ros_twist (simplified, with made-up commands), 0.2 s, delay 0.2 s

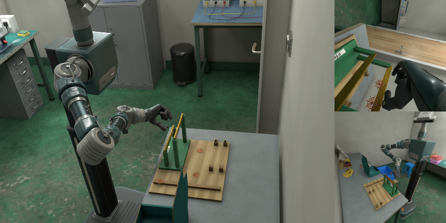R 378 41 979, 87 13 -47, -13 99 4, 28, tips 16 17 107, 16 77 108, 6 44 74, -10 41 64, -21 39 59. Base. Camera 956 -1072 1938, -38 72 -58, 91 40 -10

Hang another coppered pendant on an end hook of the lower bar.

twist: {linear: {x: 0.017, y: 0.019, z: 0.050}, angular: {x: 0.10, y: 1.00, z: -0.38}}
gripper: {position: 0.028}
thumb: {thumb_x: 0.000, thumb_y: 0.000, thumb_z: 0.000}
index: {index_x: 0.000, index_y: 0.000, index_z: 0.000}
middle: {middle_x: 0.000, middle_y: 0.000, middle_z: 0.000}
ring: {ring_x: 0.000, ring_y: -0.005, ring_z: 0.003}
little: {little_x: 0.000, little_y: 0.000, little_z: 0.000}
cmd_vel: {linear: {x: 0.000, y: 0.000}, angular: {z: 0.00}}
